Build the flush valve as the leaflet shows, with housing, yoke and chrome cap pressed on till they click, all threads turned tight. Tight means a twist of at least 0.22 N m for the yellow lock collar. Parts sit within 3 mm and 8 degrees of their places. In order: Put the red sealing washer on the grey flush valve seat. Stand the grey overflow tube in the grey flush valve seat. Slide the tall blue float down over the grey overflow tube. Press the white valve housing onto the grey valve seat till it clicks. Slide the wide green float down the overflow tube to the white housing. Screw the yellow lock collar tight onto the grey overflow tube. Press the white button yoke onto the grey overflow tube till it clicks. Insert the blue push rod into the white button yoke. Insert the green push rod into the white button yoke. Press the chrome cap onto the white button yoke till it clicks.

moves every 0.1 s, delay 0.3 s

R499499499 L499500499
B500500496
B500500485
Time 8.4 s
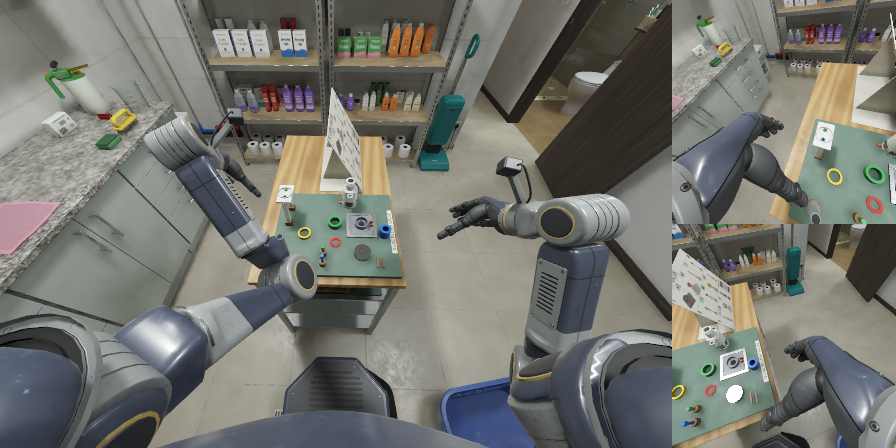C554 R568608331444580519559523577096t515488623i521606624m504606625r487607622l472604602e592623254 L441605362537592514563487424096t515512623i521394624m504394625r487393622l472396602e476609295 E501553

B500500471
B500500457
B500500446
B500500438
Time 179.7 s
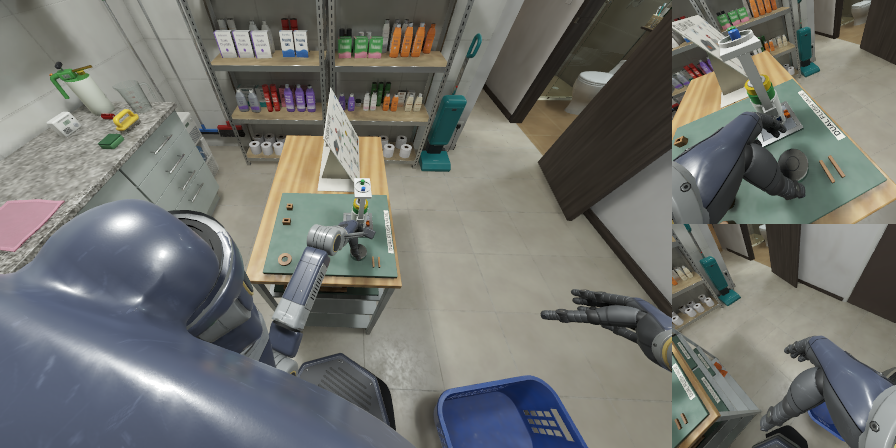C554 R607609282461580545590523536096t515488623i521606624m504606625r487607622l472604602e587624204 L518663350537593496489500401085t515503625i523403626m507403626r490460566l479461559e464634255 E532553

hold
L497500499
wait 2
L498500499
hold
L498502499t500496500i500504500m500504500
L498505499
L498511499i500504500m500504500
L498517499t500497500i500504500m500505500
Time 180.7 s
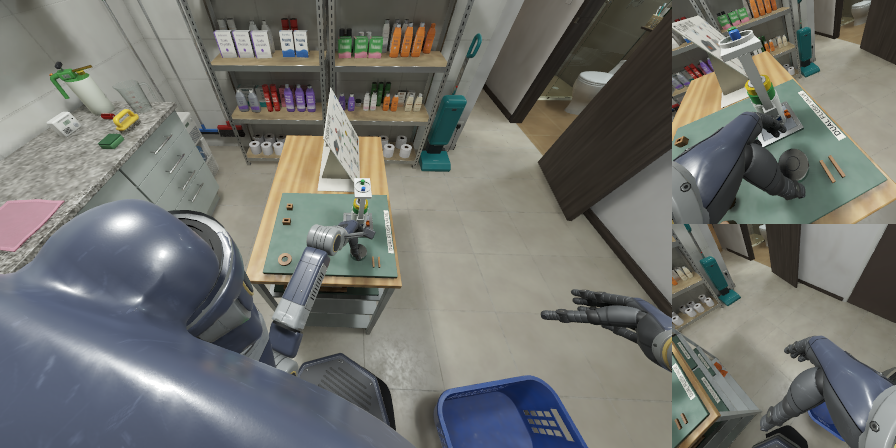C554 R607609282461580545590523536096t515488623i521606624m504606625r487607622l472604602e587624204 L518663350537593496489500401084t515503625i523403626m507403626r490460566l479461559e465634255 E532553

L498519498t500497500i500504500
L498517498t500497500i500504500m500505500
L498513499t500497500i500504500m500505500
L498509499t500497500i500504500m500505500
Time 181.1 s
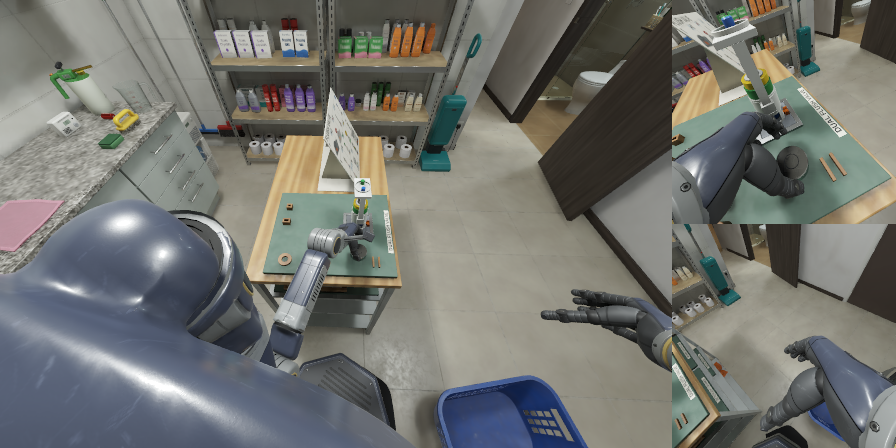C554 R607609282461580545590523536096t515488623i521606624m504606625r487607622l472604602e587624204 L518667350537593496489500401075t515499625i523409626m506409626r490460566l479461559e465633254 E532553

L498505499t500497500i500504500m500505500
L498503499t500497500i500504500m500505500
Lt500497500i500504500m500505500
Lt500497500i500505500m500506500
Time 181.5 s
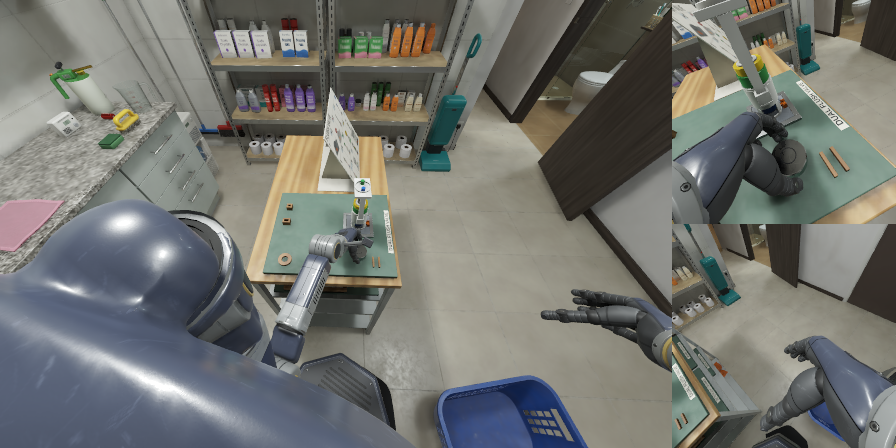C554 R607609282461580545590523536096t515488623i521606624m504606625r487607622l472604602e587624204 L518674350537593496489500401064t515494625i523414626m506416626r490460566l479461559e466633253 E532553

Lt500496500i500505500m500506500
Lt500501500i500505500m500500499
Li500505500
Lt500495500i500502500m500504499
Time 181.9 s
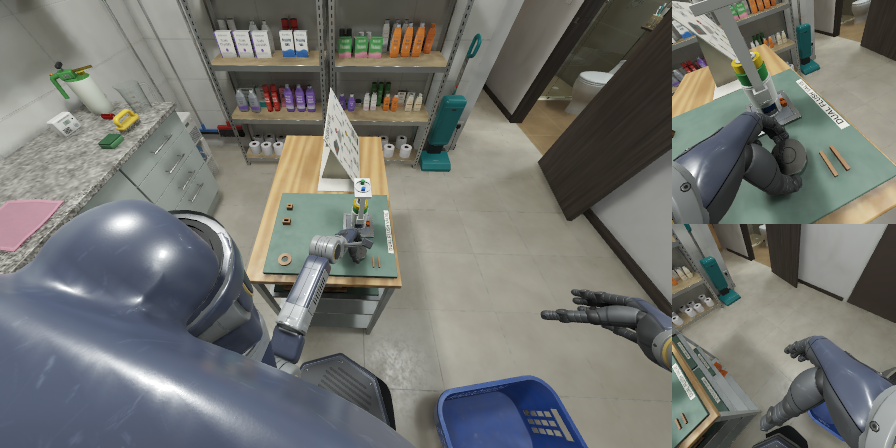C554 R607609282461580545590523536096t515488623i521606624m504606625r487607622l472604602e587624204 L518674350537593496489500401056t515492625i523420626m506422626r490460566l479461559e466633253 E532553

Lt501483499i500505499m500509499r500499498l500500498
Lt501473497i499510498m500513497r500500497
Lt501472496i499512498m499513497r500500497l501500497
L498498499t501472495i499513497m499515496r500500497
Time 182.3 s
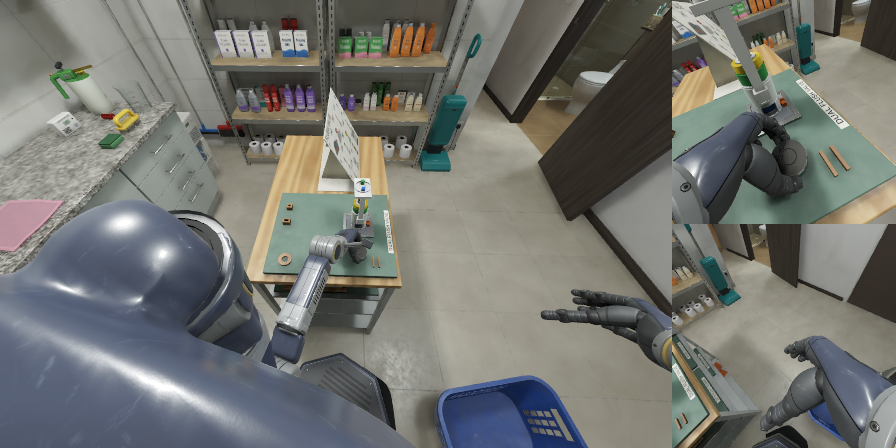C554 R607609282461580545590523536096t515488623i521606624m504606625r487607622l472604602e587624204 L518674350537593496489500401055t515493625i523423626m506422625r490460566l479461559e466633253 E532553

L498494499r500500497l501499498
L498483499500499500500i499513498r500500497l500500498
L498470499r500500497l500500498
L497460499500498500500
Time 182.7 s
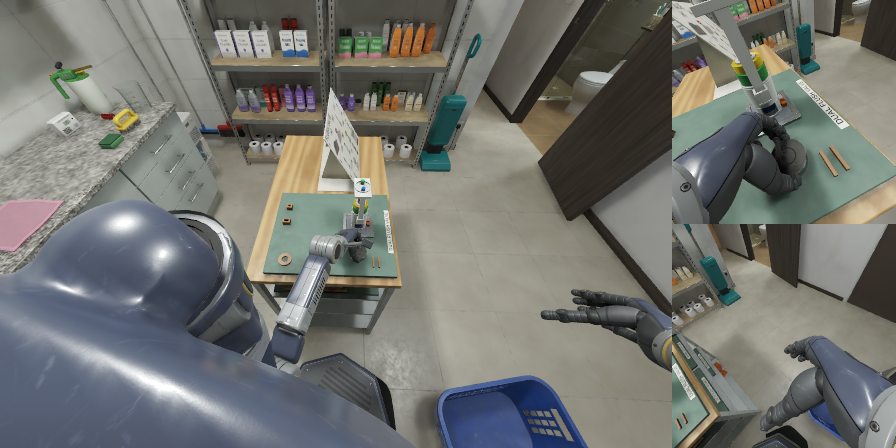C554 R607609282461580545590523536096t515488623i521606624m504606625r487607622l472604602e587624204 L518674350537593496489500401051t515490625i524423625m506423625r490460563l479461556e466633253 E532553

L497454499r500499497l500499498
L498451500500498500500
L498451499500497499500
L497452499500497499500r499499499l500499499e462497565
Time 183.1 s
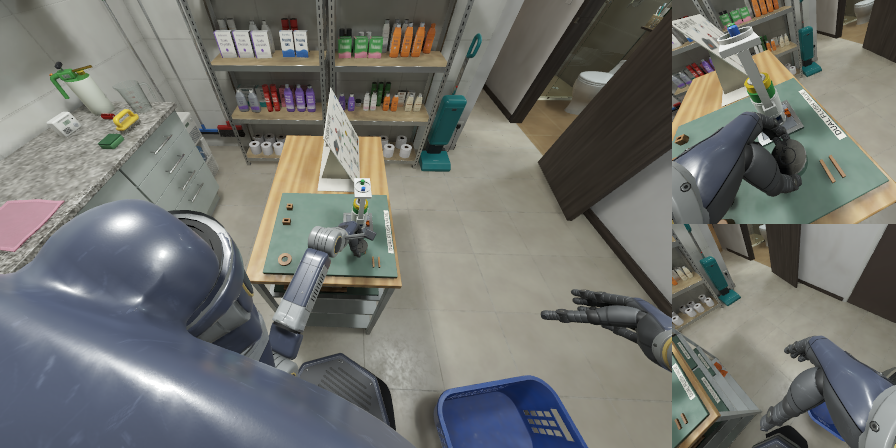C554 R607609282461580545590523536096t515488623i521606624m504606625r487607622l472604602e587624204 L518659350537593497492500400051t515490624i524424625m506424625r490460559l479460554e462634258 E532553

L498451499499498500500e464490575
L496454502499498500500e476483574
L497457507500498500500r500499499l500499499e489479567
L495465517500496500500e496477557
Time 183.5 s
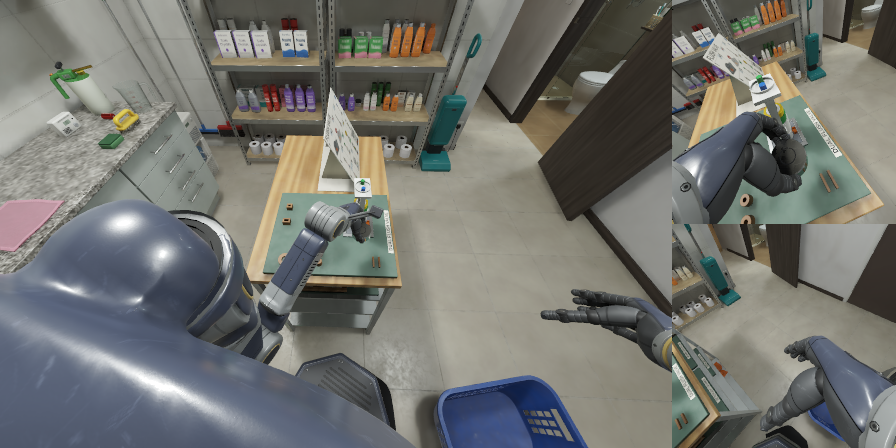C554 R607609282461580545590523536096t515488623i521606624m504606625r487607622l472604602e587624204 L519639350538593499495501400051t515490624i524424625m506424625r490459557l478459552e452635275 E532553

L492474530500495499500e499478545
L489483539500494499500e500480537
L488488544500492500500e501481532
L488492543500490500500e503483526
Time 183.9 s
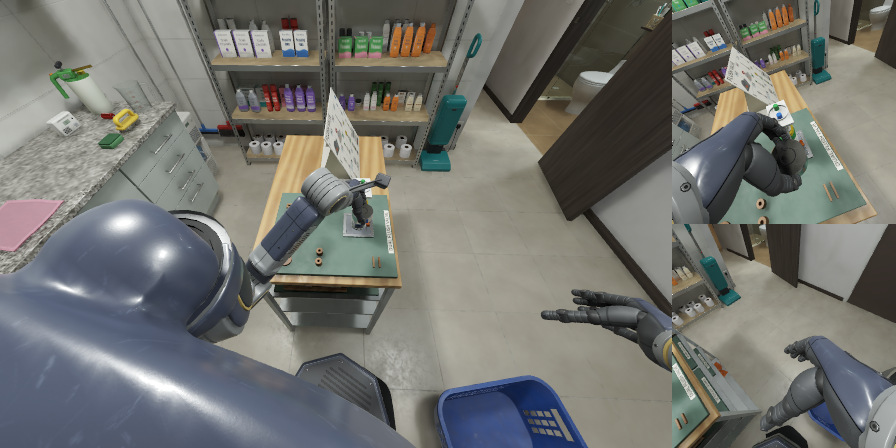C554 R607609282461580545590523536096t515488623i521606624m504606625r487607622l472604602e587624204 L517620354537593500500500400051t515490624i524424625m506424625r490458556l478458551e445627301 E532553

L490497536500490500500e504487518
L492502525501492500500e504492510
L495505513e503498504
L497506504500498500500
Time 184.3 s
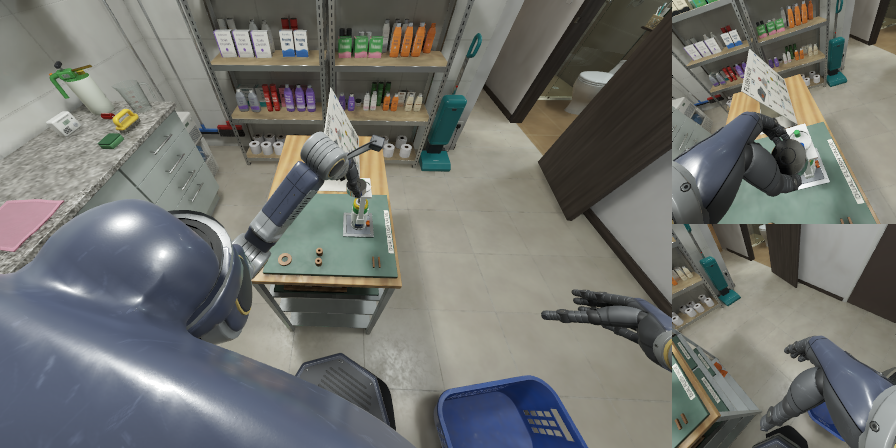C554 R607609282461580545590523536096t515488623i521606624m504606625r487607622l472604602e587624203 L513614372537593504512500401051t515490624i524424625m506424625r490458556l478458551e444619314 E532553

hold
L498501500
hold
hold
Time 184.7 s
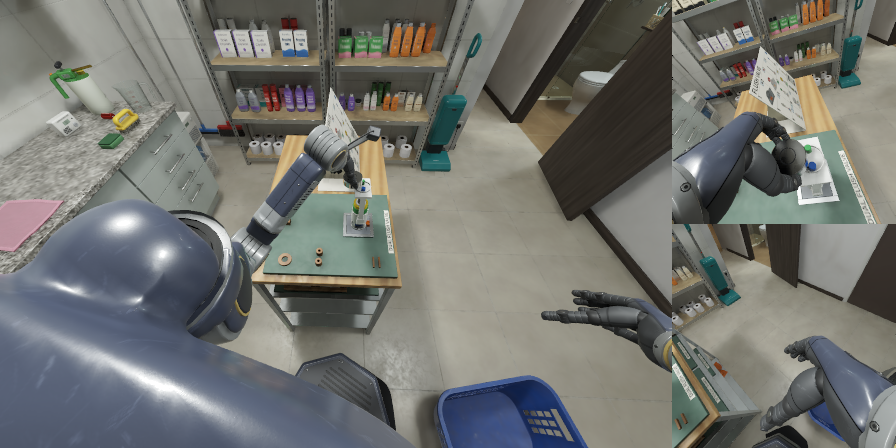C554 R607609282461580545590523536096t515488623i521606624m504606625r487607622l472604602e587624203 L512616380536593507520500402051t515490624i524424625m506424625r490458556l478458551e445618316 E532553

L501500500501500500500
L506500500501500501500
L512501501500500502500
L514501502500500503500
L514502502500500503500
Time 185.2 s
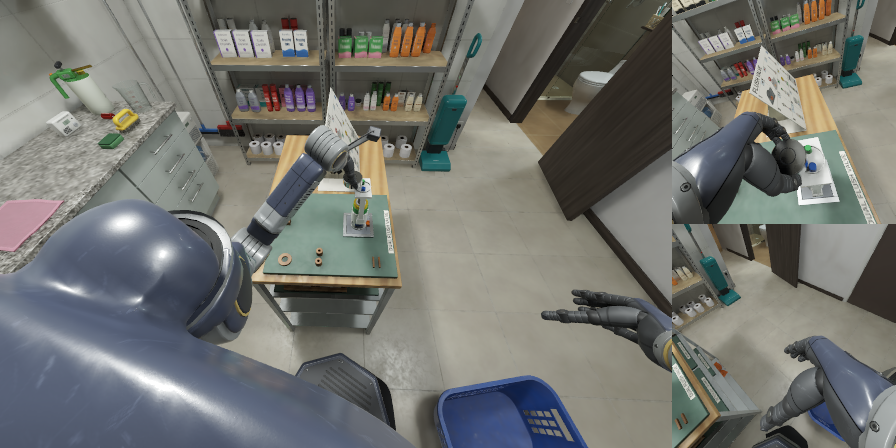C554 R607609282461580545590523536096t515488623i521606624m504606625r487607622l472604602e587624203 L512616380536593508520500402051t515490624i524424625m506424625r490458556l478458551e445618316 E532553

L511504502501500502500
L506507501
L501509499500500500500
L498510499
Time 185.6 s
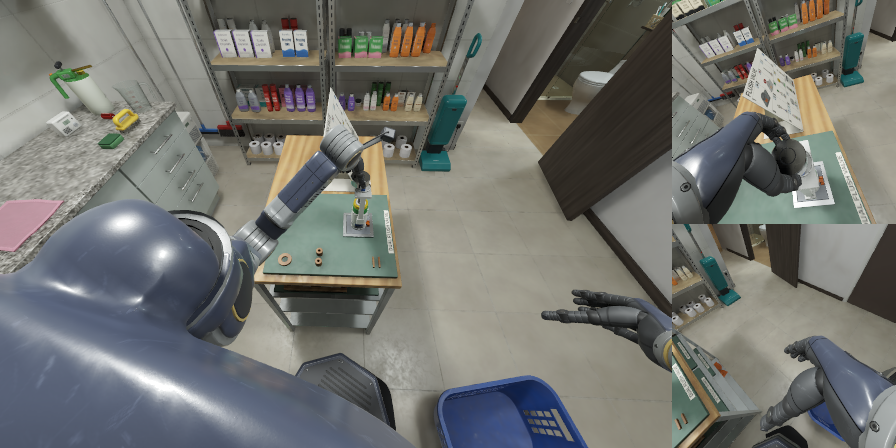C554 R607609282461580545590523536096t515488623i521606624m504606625r487607622l472604602e587624203 L519617381532594508520502402051t515490624i524424625m506424625r490458556l478458551e450615321 E532553

L498509500
L498507500
L498505499
hold
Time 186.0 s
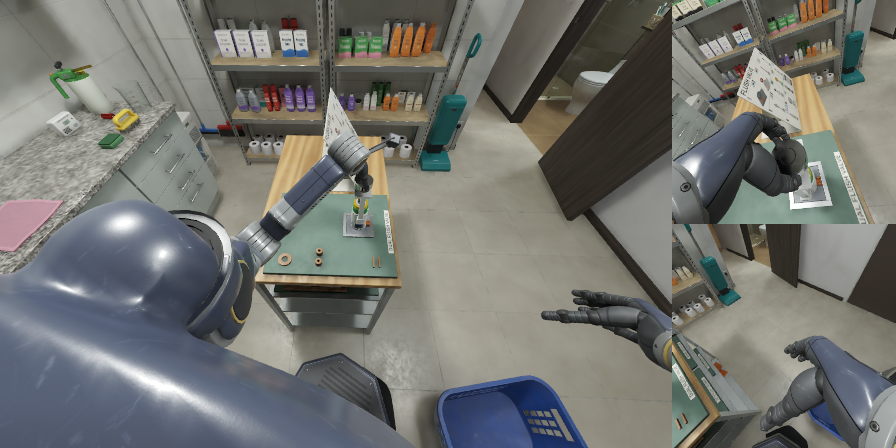C554 R607609282461580545590523536096t515488623i521606624m504606625r487607622l472604602e587624203 L520620382531595508520502402051t515490624i524424625m506424625r490458556l478458551e450616319 E532553

hold
hold
L498502500t503464492i498518496m500519493r500499500
L498504500t503462491i498519496m500520493
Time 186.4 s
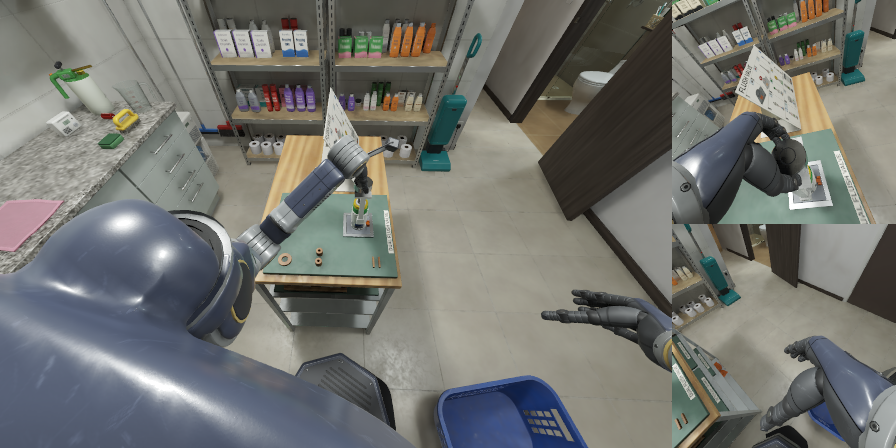C554 R607609282461580545590523536096t515488623i521606624m504606625r487607622l472604602e587624203 L520622382531595508520502402051t515490624i524424625m506424625r490458556l478458551e450617318 E532553

L498506499t503461491
L498508499t502461491
L499510500
L499512500
L499514500e500500500
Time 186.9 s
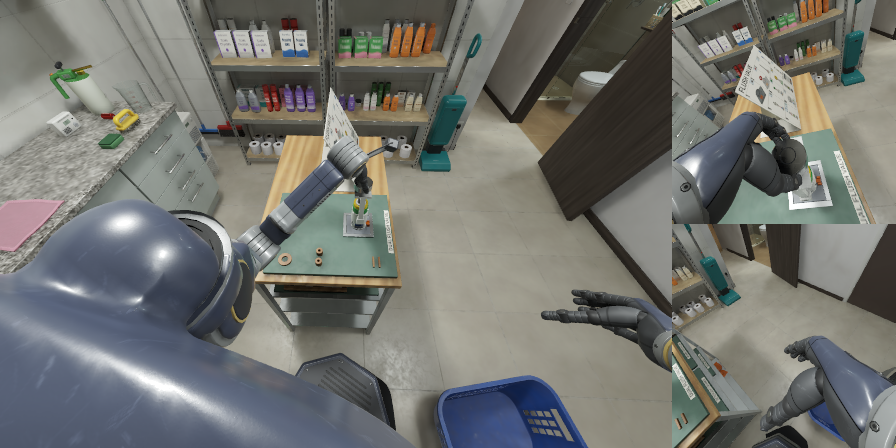C554 R607609282461580545590523536096t515488623i521606624m504606625r487607622l472604602e587624204 L520623382532594509520502402051t517490624i524424625m507424625r490457556l478458551e450618318 E532553

L499516500
L499518499
L499519499
L499521499
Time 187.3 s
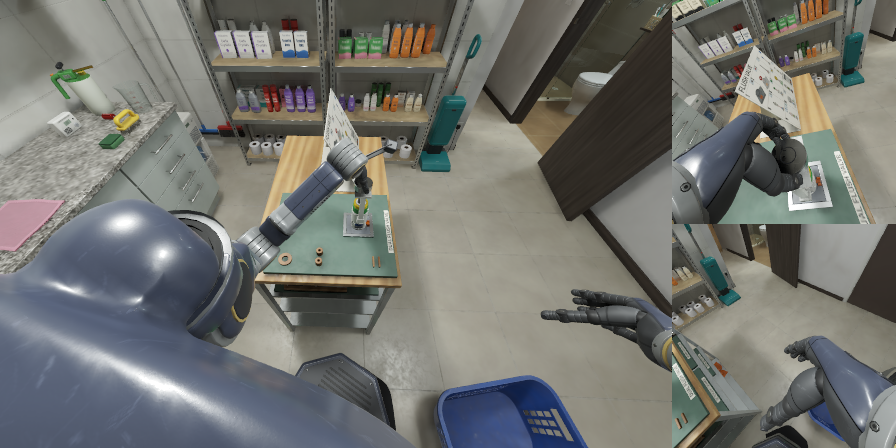C553 R607609283461580545590523536096t515488623i521606624m504606625r487607622l472604602e587624205 L520623383532594510520503402051t518490624i524424625m507425624r490457556l478458551e449618318 E532553

L499522499
L499501501499500500500
L499501501498500501500
hold
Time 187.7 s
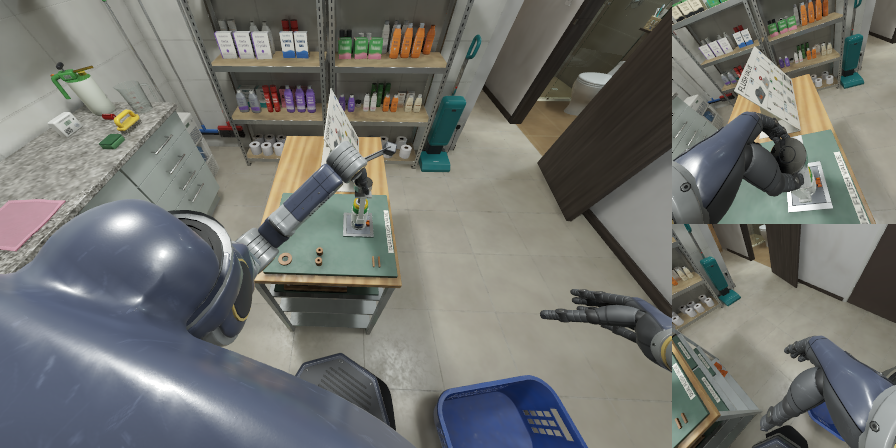C553 R607609283461580545590523536096t515488623i521606624m504606625r487607622l472604602e587624205 L520624383533594510520504402050t519490624i524425625m507425623r490457556l478458551e449619317 E532553

hold
hold
R498500499
hold
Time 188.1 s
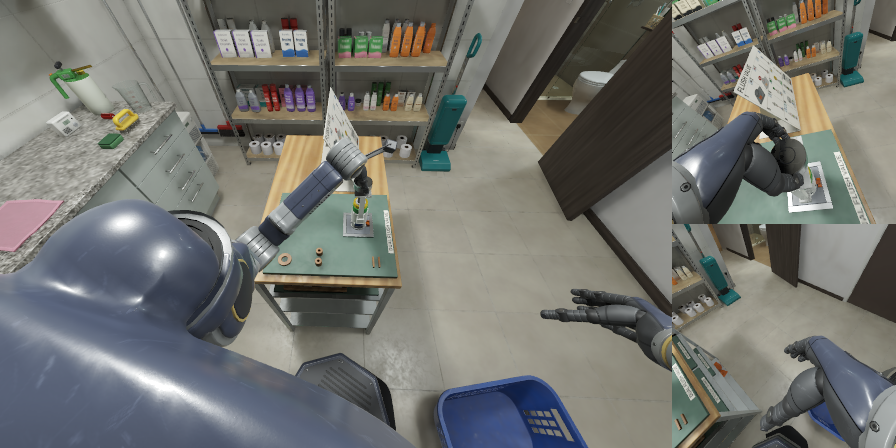C554 R607609283461580545590523536096t515488623i521606624m504606625r487607622l472604602e587624204 L520624382532594509520503402050t518491625i523425625m507425624r490457556l478458551e449618317 E532553

L499503499499500501500t500474496i499511498m499512498
L499502498t500494500i500503500m500503500
L499501499499500500500t500501500i500499500m500499500
L499501499t500502500i500498500m500498500
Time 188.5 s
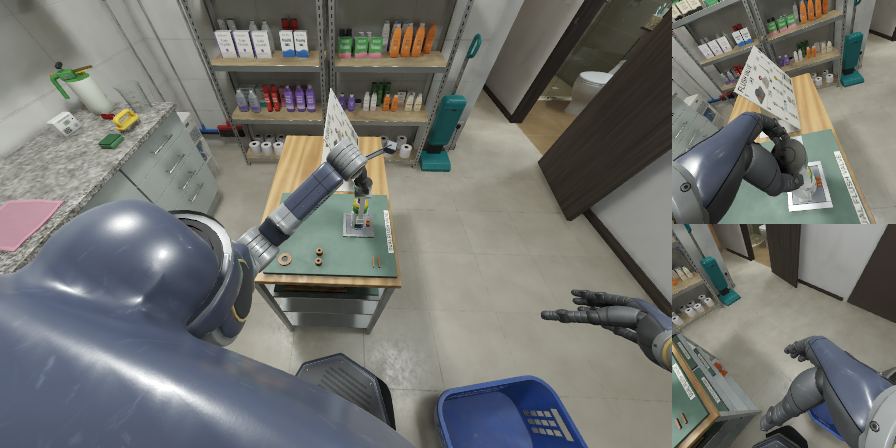C554 R607609282461580545590523536096t515488623i521606624m504606625r487607622l472604602e587624204 L520624382532594509520503402051t518491625i524425625m506425624r490457556l478458551e449618317 E532553

L498499498t500503500i500497500m500497500
L498495498t500504500i500493500m500495500r500501501l500500501
L496491498t498509500i500485500m500484501r500502503l501502503
L492486494t498506500r500503504l501502506
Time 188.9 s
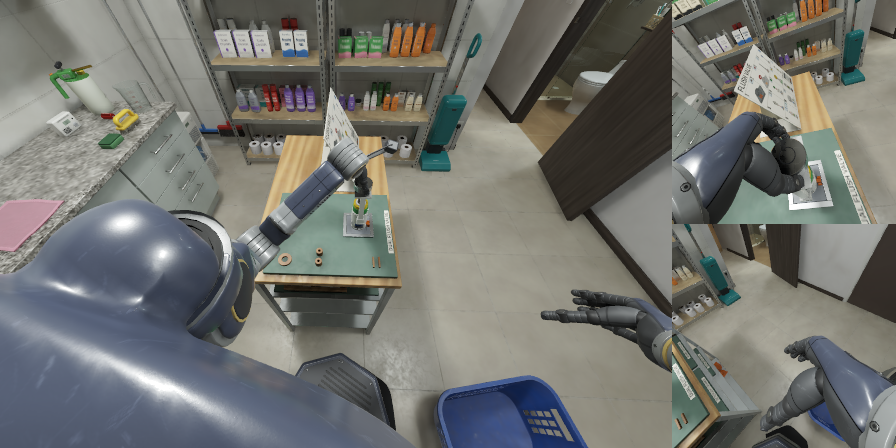C554 R607609282461580545590523536096t515488623i521606624m504606625r487607622l472604602e587624203 L520624382531595508520502402055t518493625i524423625m506423624r490457556l478458551e449618317 E532553

L486483490t498503500r500501506l500501503
L477483483t498499500m500498500l501502503
L470486477r500500502l501502503e488502494
L467489474r500500502
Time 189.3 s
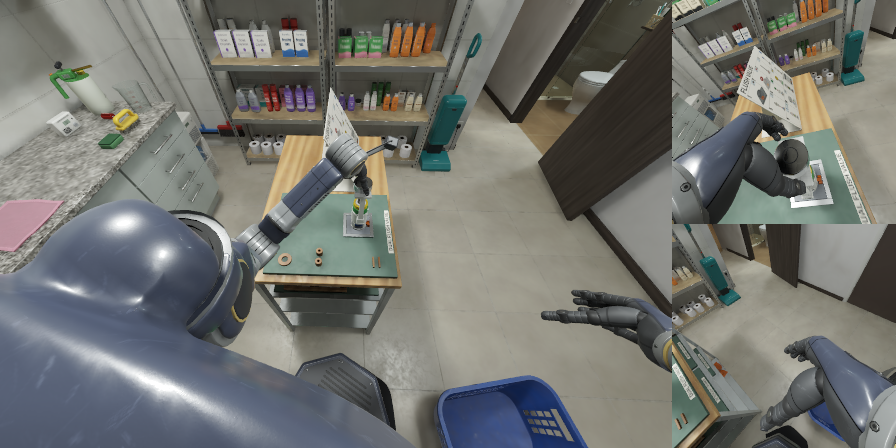C554 R607609282461580545590523536096t515488623i521606624m504606625r487607622l472604602e586624203 L518619380532595508520502402078t517501625i524408626m506408625r490460560l478460555e448617318 E532553

L466490473r500500502
L467491474r500500502l500499501
L472493478r500500502
L480496485
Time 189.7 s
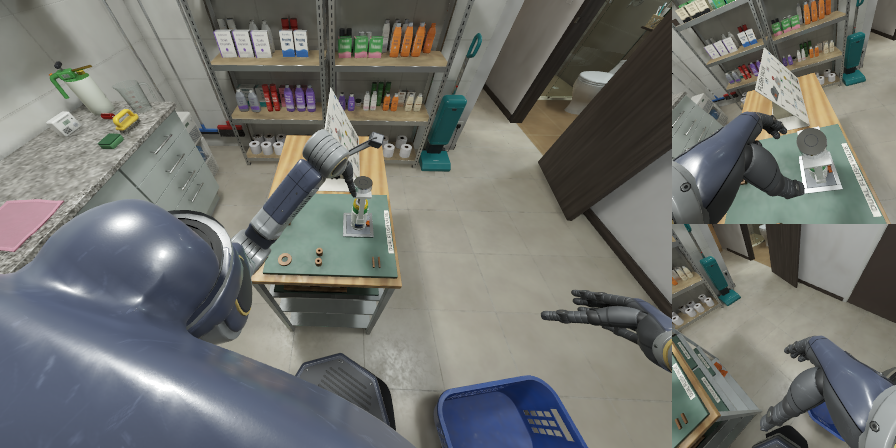C554 R607609282461580545590523536096t515488623i521606624m504606625r487607622l472604602e587624203 L508613371532594509520502402078t515500625i524407625m506407625r490460563l479462558e444619314 E532553

L487498491
hold
hold
hold
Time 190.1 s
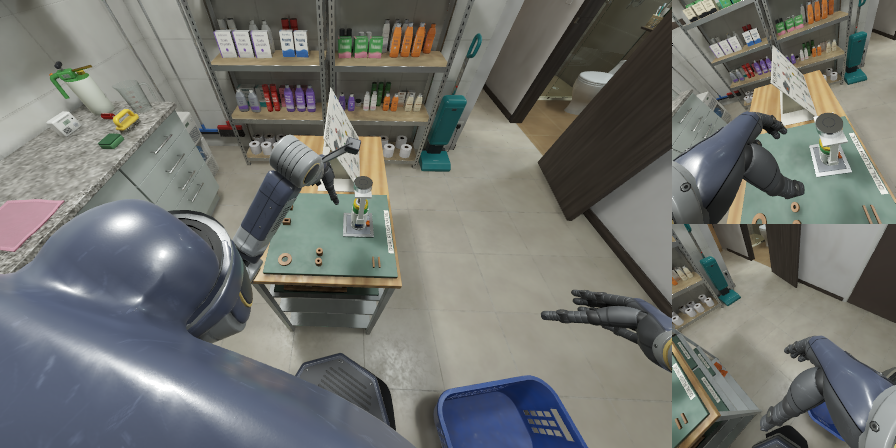C554 R607609282461580545590523536096t515488623i521606624m504606625r487607622l472604602e587624204 L496610362532594509520502402078t515500625i524407625m506407625r490460566l479461559e440623307 E532553

hold
hold
hold
L498501500
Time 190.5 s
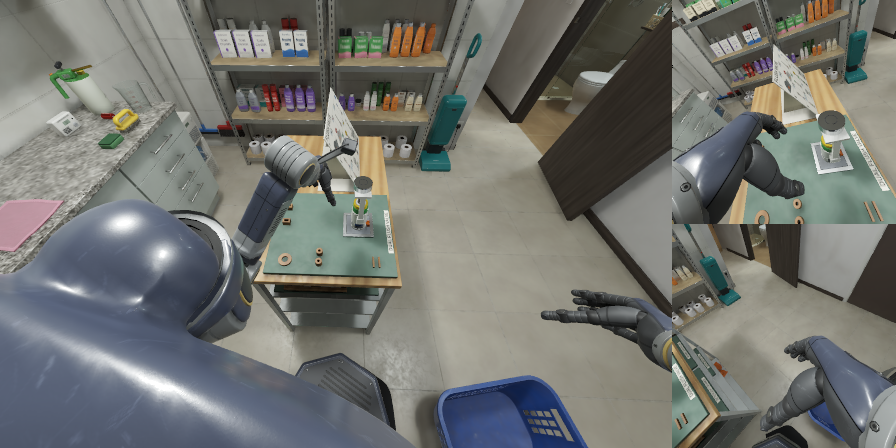C554 R607609282461580545590523536096t515488623i521606624m504606625r487607622l472604602e587624204 L495609361531595508520502402078t515500625i524407625m506407625r490460566l479461559e440623306 E532553

hold
hold
hold
hold
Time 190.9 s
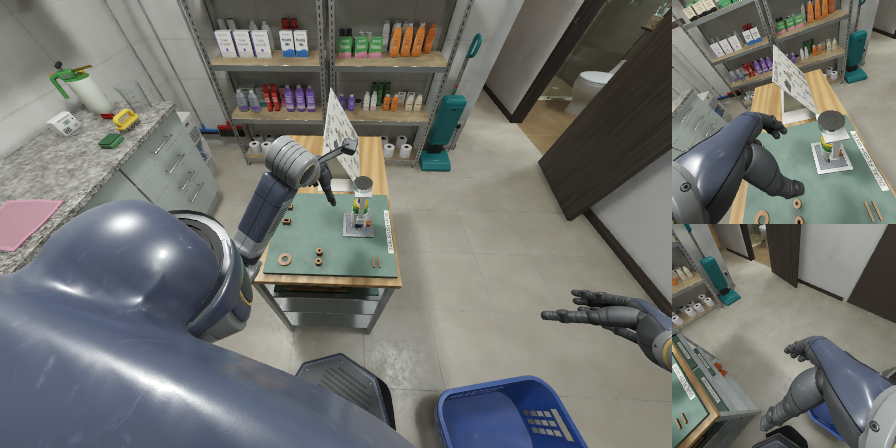C554 R607609282461580545590523536096t515488623i521606624m504606625r487607622l472604602e587624204 L495610361531595508520502402078t515500625i524407625m506407625r490460566l479461559e440623307 E532553

hold
hold
hold
hold
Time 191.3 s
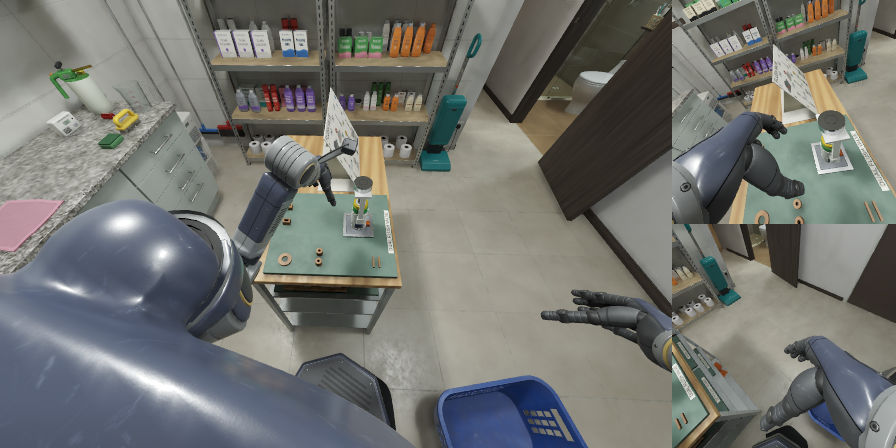C554 R607609282461580545590523536096t515488623i521606624m504606625r487607622l472604602e587624204 L495610361531595508520502402078t515500625i524407625m506407625r490460566l479461559e440623306 E532553

done
